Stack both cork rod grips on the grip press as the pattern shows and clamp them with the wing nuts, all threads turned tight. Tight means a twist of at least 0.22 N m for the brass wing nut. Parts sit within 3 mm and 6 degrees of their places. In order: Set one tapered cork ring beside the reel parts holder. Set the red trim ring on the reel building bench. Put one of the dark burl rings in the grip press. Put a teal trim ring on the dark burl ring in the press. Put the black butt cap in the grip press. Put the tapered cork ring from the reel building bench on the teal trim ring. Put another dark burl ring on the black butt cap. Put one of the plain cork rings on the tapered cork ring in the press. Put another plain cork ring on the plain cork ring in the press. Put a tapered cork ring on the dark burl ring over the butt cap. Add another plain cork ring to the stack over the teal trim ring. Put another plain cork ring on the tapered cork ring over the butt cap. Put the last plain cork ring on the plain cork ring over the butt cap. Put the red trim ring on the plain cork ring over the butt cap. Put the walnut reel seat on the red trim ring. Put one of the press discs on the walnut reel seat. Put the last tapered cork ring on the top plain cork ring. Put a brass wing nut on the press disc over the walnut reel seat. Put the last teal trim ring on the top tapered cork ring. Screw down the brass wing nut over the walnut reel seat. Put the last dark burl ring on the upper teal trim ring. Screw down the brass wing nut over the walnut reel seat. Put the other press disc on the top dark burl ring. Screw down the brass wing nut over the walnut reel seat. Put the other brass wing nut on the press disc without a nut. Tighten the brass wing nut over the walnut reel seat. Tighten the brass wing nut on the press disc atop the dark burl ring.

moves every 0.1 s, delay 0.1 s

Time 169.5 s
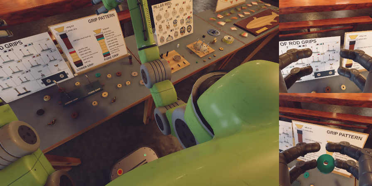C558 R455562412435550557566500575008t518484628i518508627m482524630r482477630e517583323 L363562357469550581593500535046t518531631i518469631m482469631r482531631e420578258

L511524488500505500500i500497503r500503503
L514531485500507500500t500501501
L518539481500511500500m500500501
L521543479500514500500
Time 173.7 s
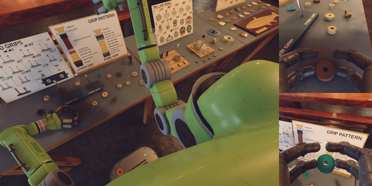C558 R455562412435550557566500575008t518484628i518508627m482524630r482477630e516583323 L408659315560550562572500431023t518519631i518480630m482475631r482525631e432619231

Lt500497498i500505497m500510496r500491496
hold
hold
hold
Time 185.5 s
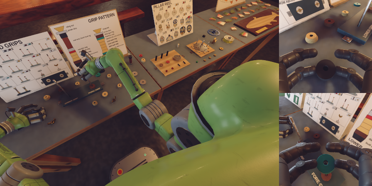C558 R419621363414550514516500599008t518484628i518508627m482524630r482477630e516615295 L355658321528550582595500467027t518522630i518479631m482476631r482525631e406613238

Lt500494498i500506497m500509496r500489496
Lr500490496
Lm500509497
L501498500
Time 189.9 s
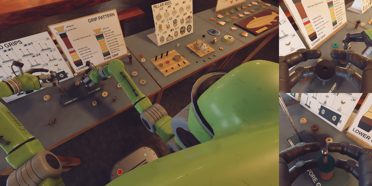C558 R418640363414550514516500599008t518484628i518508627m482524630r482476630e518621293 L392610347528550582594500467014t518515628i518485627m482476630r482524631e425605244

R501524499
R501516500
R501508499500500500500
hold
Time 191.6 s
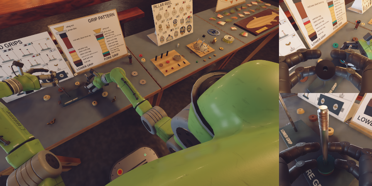C558 R418651363414550514516500599012t518483629i518511628m482524630r482476630e518624292 L391610347528550582594500467014t518515628i518485627m482476630r482524631e425605244

R508496499i500517503m500511503r500489503 L501504499
R514495499500501500500t500495501m500506501r500494501 L501505499
R524494500500502500500 L501507499
R534493502500503500500 L501511499
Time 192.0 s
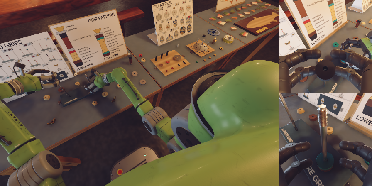C558 R421650363414550514516500599051t518466633i518533633m482534633r482466634e520624291 L391612347528550582594500467014t518515628i518485627m482476630r482524631e425606244

R545491508500505500500 L501518499
R552491514500507500500 L501526499
R554493521500508500500 L501533499
R552494526500509500500 L501537500
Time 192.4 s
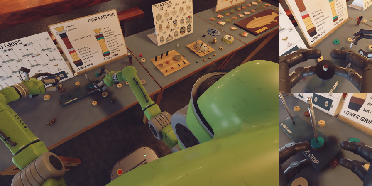C558 R438647366416550520523499597052t518466633i518534633m482534633r482466633e527625286 L391620347529550582594500467014t518515628i518485627m482476630r482524631e426609243

R550495531500510500500 L501539500
R548496534500510500500 L501539499
R546498537500511500500 L500539499
R545499539500511500500 L500539499
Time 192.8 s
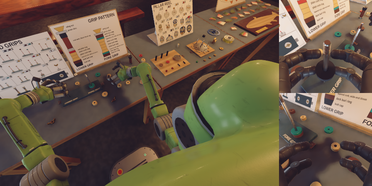C558 R458645378419550531536500593052t518466633i518534633m482534633r482466633e532625286 L391636347529550582594500467014t518515628i518485627m482476630r482524630e427614241

R543500540500512500500 L501535499
R542500541500512500500 L501530499
R540501542500512500500 L501522499
R540503543500511499500 L500514499
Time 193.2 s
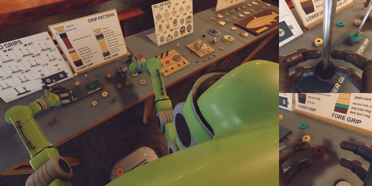C558 R476645395424549543550500587052t518466633i518534633m482534633r482466633e534624292 L391651347529550582594500467014t518515628i518485627m482476630r482524630e428619241

R539504544500511499500 L500507499
R538505545500510500500
R536507546501509500500
R534509545501509499500
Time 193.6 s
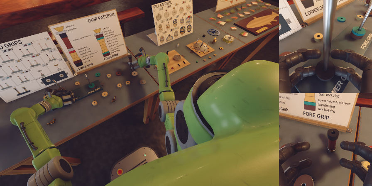C558 R492647413431549553561501579052t518466633i518534633m482534633r482466633e537621303 L391655347528550582594500467014t518515628i518485627m482476630r482524630e428620241

R528511539500507499500
R522511531500505500500
R514511520500504500500
R508510510
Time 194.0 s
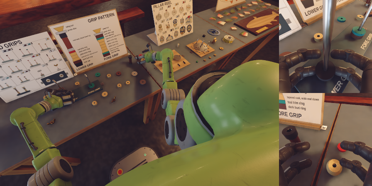C558 R504652430436549559568501574052t518466633i518534633m482534633r482466633e540617316 L391655347528550582595500467014t518515628i518485627m482476630r482524630e428620240

R502506503
hold
hold
R500499499
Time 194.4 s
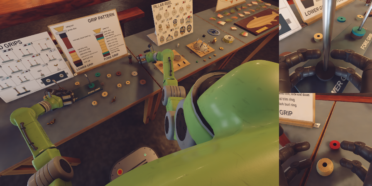C558 R506655433437550560569501572052t518466633i518534633m482534633r482466633e541616318 L391655347528550582595500467014t518515628i518485627m482476630r482524630e428620240

hold
hold
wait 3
R500508497t500507497i500495497m500494497r500506497 L499500499t500502501i500499501m500507498r500493498
R500516495t500512497i500489497m500488497r500512497 L499501499t500509503i500492503m500500501r500499500
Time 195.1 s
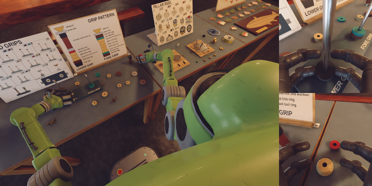C558 R506655433437550560569501572052t518466633i518534633m482534633r482466633e541617318 L391655347528550582595500467014t518515628i518485627m482476630r482524630e428620240

R500514496t500512498i500488498m500488498r500512498 L500500499t500516505i500484506m500492503r500508503
R500506498i500489499m500489499r500511499 L500498497t500517505i500482506m500489504r500510503
Rt500506500i500495500m500495500r500505500 L498497493499499501500m500489503r500511503
Rt500503500i500495500m500500501r500500501 L494496488498498501500m500494501r500506501
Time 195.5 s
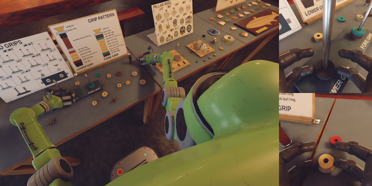C558 R506659433437549560570500572027t518479631i518521630m482523630r482477631e540618318 L391654346528550582595500468046t518532634i518470634m482469634r482531633e428620241

Rt500501500m500501500r500499500 L490494479495497501500m500498500r500502500
Rt500501500 L485492471492495502500
Rt500498499i500499499m500498499r500502499 L473489470487492504500
R500504498500500500500t500500499i500496498m500495499r500505499 L462488476483489504500
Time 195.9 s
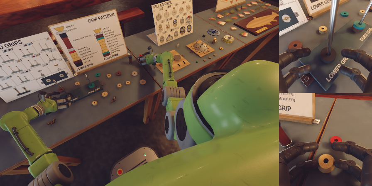C558 R506659433437549560570500572021t518481631i518518631m482524630r482477630e541618318 L386652337522558579596500473053t518535634i518466634m482465634r482535634e429619237

Rt500502497i500493496m500491497r500509497 L457490498480487504500
R500503498i500493497m500490497 L460494521480486503500
R499499498r500509497 L469498537480487502500
R498494497t500501500 L478500542482488502500
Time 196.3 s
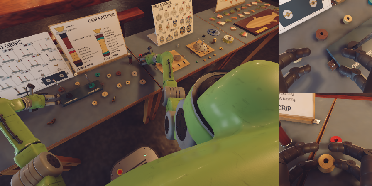C558 R506659433438549561570500572013t518483628i518512627m482523630r482478630e540618318 L369650339507577563600499490053t518535634i518466634m482465634r482535634e422611244

R496488494500499500500 L489503543483489502500
R493482491500498500500 L499506542485489501500
R487480485500497500500m500491496 L509510536488491501500
R482479480500497500500 L514513528491494501500
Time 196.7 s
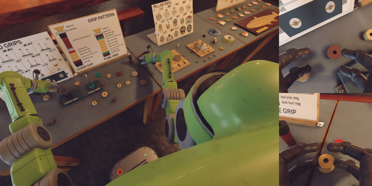C558 R503654429437550559568500573011t518483628i518510627m482523631r482478631e540618315 L365653355499590544600499505053t518535634i518466634m482465634r482535634e414598263

R477479475500496500500 L513513517495496501500
R472478471501494501500 L509510509497497501500
R469478468500493501500 L505507502
R467479466500492500500
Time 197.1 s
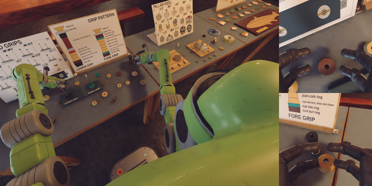C558 R494646419433549556564500577011t518483628i518510627m482523631r482478631e537619308 L369658361496593537599500510053t518535634i518466634m482465634r482535634e414593273

R467480467500491500500
R466482467500491501500
R466482467500491501500i500501500
R466482467500490500500
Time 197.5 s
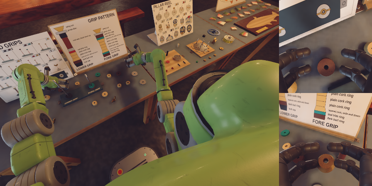C558 R480638406428549548555500583011t518483628i518510627m482523631r482478631e534620301 L369658361496593537599500511053t518535634i518466634m482465634r482535634e415593274

R466483467500490500500
R465484467500490500500
R464485467500490500500
R464485468500490501500
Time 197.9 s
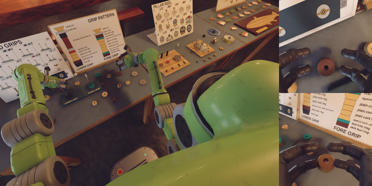C558 R466632392422550539544499590012t518483628i518511627m482523631r482478631e531619295 L369658361496593537599500511053t518535634i518466634m482465634r482535634e415593274

R464486468499490501500
R464486468499490500500
R463486469500490500500
R462487470500491500500
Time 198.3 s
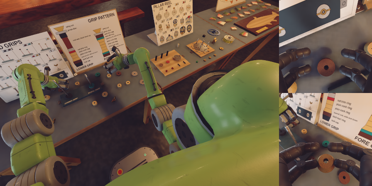C558 R451626379418550528532500595012t518483628i518511627m482523631r482478631e528618293 L369659361496593537599500511053t518535634i518466634m482465634r482535634e415593274

R461489470500492501500
R461490472500493501500
R462491475500494500500
R464492479500495500500
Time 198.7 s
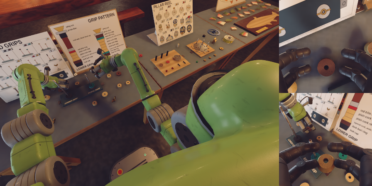C558 R434622368415550519522500598012t518483628i518511627m482523631r482478631e524616292 L369658362496593537599500511053t518535634i518466634m482465634r482535634e415593274

R469496485500496500500
R474499490500497501500
R480500495500498501500
R486500497
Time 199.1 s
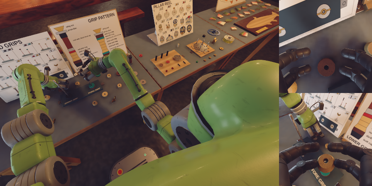C558 R422621362414550514517500599012t518483628i518511627m482523631r482478631e519615293 L369659361496593537599500511053t518535634i518466634m482465634r482535634e415593274

R493500499500499500500 L501499499
R498499499
hold
hold
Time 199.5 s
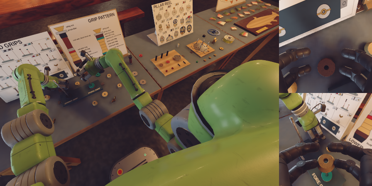C558 R419621362414550513515500599012t518483628i518511627m482523631r482478631e517614295 L369659361496593537599500511053t518535634i518466634m482465634r482535634e415593274

hold
R501502500 L502504500t500497497i500502496m500503496r500497497
R501504501e499500501 L503509500t500491497i500508497m500509497r500491497e500507502
R501504501e500501501 L503508500t500488497i500512497m500512497r500488497
R501504500 L501503499i500511499m500511499r500489499
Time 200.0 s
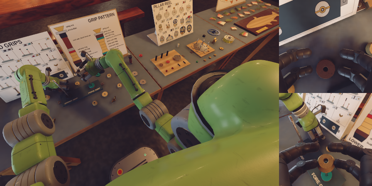C558 R419622362414550513515500599012t518483628i518511627m482523631r482478631e517614295 L370661362496593537599500511043t518529632i518470631m482470631r482530631e415594274

R501504499 L501500499i500506499m500506499r500495499
R501505499 Lt500495500i500506500m500500499r500500499
R501507499 Lt500498499i500502499m500503499r500497499
R501511499 L501499499t500497498i500504497m500507497r500493497
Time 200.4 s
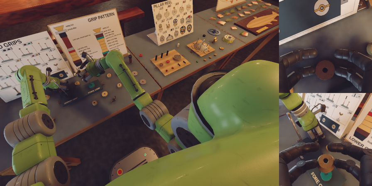C558 R419624362414549514516500599012t518483628i518511627m482523631r482478631e517614294 L370661362496593537599500511025t518521631i518479631m482475631r482525631e415595274

R501519499 Lt500496497i500506496m500510496r500490496
R500526499
R500533499 Lt500498499r500491497
R501536499 Li500501500
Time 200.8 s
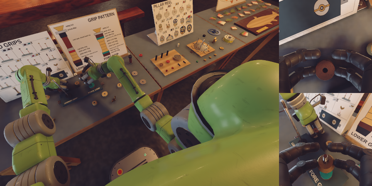C558 R419633362414550513515500599012t518483628i518511627m482523631r482478631e518617293 L370661362496593537599500511016t518517628i518485627m482476630r482524630e415594274

R501535499r500509496 L501496499
R501531500e500505499 L500493497500501500500e499501500
R500522500 L497487492500502500500
R501514499e500506500 L494483484500504500500e498499497
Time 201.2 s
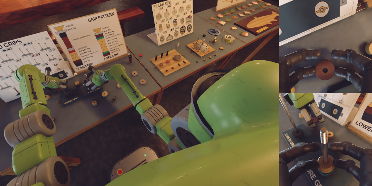C558 R419647362414550513515500599012t518483628i518511627m482523630r482478631e519621292 L370659361496593537600500510015t518517628i518485627m482476630r482524630e415595274

R501506499 L488482472500506500500e494501483
L483485461500509500500e492506477
L479491454500512499500
L478497451499514499500
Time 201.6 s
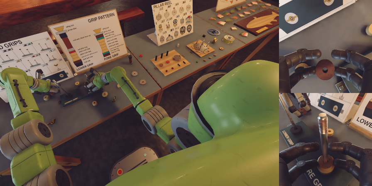C558 R419650363414549514516500599012t518483628i518511627m482523630r482478631e519622292 L364653350499593538600501500015t518517628i518485627m482476630r482524630e414597267

L477503449499514500500
L478507451499513500500
L482512459500510499500
L486515469500507499500
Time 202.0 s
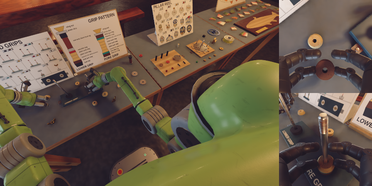C558 R419650363414550514516500599012t518483628i518511627m482523630r482478630e519622292 L355655330506593537598501481015t518517628i518485627m482476630r482524630e410600256

L492515480499504500500
L496512489499502500500
L500507497
L500502499
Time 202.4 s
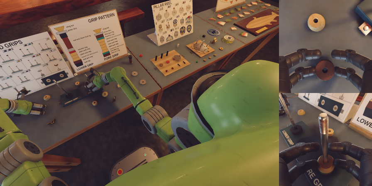C558 R419650363414550514516500599012t518483628i518511627m482523630r482478630e519622292 L352661323509593537597500476015t518517628i518485627m482476630r482524630e407603252

hold
L501499499
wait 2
L502499500
hold
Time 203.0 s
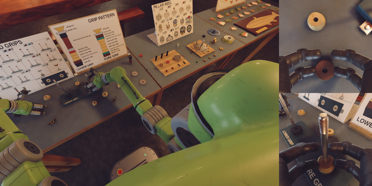C558 R419650363414550514516500599012t518483628i518511627m482523630r482478630e519622292 L352661323509593536597500476015t518517628i518485627m482476630r482524630e407603252

L502499500
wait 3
R501501499t500499500i500501501m500493497r500507497 L501500500t500501501i500499501m500507498r500493498
R501502499t500493502i500509503m500499499r500501499 Lt500508504i500492504m500500501r500500501
R501501499t500487503i500518504m500507500r500493500 L501499499t500515505i500484506m500492503r500508503
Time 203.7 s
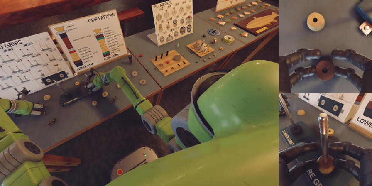C558 R419650363414550514516500599012t518483628i518511627m482523630r482478630e519622292 L352661323509593536597500476016t518517628i518485627m482476630r482524630e407603252

R502500499t500486504i500519503m500509501r500490501 L501498498501501500500t500516505i500482506m500490504r500511504
R506497499t500490502m500510501r500489501 L501497498503501500500i500487503m500489503r500511503
R512494499m500505500r500494500 L501496498507500499500i500493501m500493502
R521494498500499500500m500502500r500498500 L501495498513500497500m500495501r500505501
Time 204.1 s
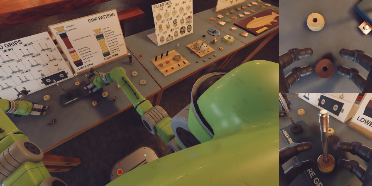C558 R420650362414550514516500599044t518469632i518529631m482530631r482470631e519622292 L352661323509592538597500475049t518533634i518468634m482468634r482532634e408603251

R528493498500497500500t500500499 L501494498519500495500m500499500r500502500
R538493499500496500500 L501493497526500493500m500501500r500499500
R545493501500495500500 L501492497530500492500
R549497503500494500500e515504499 L501493496528500493500e500512486
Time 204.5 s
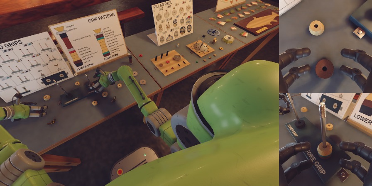C558 R430648362414550511513500599048t518468631i518532631m482532631r482468631e524623289 L353658323515579559597500476052t518534634i518466634m482464634r482536634e409608244

R549499505500493500500e507503502 L500494496523500495500e500516485
R549504507500493500500 L500496497517500496500
R547508508500493500500 L501497499511500497500
R538512508500495500500 L501497500506500499500
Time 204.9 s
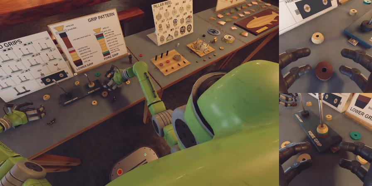C558 R450646364413550504504499600048t518468631i518532631m482532631r482468631e530623289 L352655323520555581597500476052t518534634i518466634m482465635r482535634e409613238

R529516506500496500500
R517515503 L501499499
R508512501
hold
